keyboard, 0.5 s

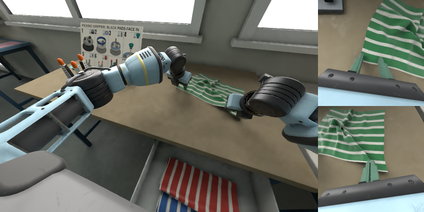R 312 323 307, 22 79 58, 94 -1 -35, 2. L 127 343 503, 32 86 39, 77 0 -63, 42. Base. Head 20 45. Camera 1160, 0 71 71, 100 0 0

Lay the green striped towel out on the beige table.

L> d5 s3 x14
